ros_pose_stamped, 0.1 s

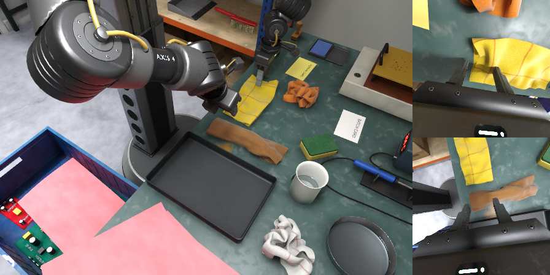R 358 -133 143, 0 47 -88, 100 0 0, 51. L 342 168 27, 0 -7 -100, 3 -100 7, 57. Base. Camera 637 -634 741, -35 51 -79, 83 56 0
right_pose: {position: {x: 0.3584, y: -0.1335, z: 0.1429}, orientation: {x: -0.687, y: -0.686, z: -0.169, w: 0.171}}
right_gripper: {position: 0.0512}
left_pose: {position: {x: 0.3416, y: 0.1681, z: 0.0273}, orientation: {x: 0.999, y: 0.013, z: 0.000, w: 0.036}}
left_gripper: {position: 0.0566}
base: {forward: 0.0000, left: 0.0000, turn_left: 0.000}

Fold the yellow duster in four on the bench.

right_pose: {position: {x: 0.3585, y: -0.1336, z: 0.1429}, orientation: {x: -0.687, y: -0.686, z: -0.169, w: 0.171}}
left_pose: {position: {x: 0.3409, y: 0.1675, z: 0.0192}, orientation: {x: 0.999, y: 0.013, z: 0.000, w: 0.036}}
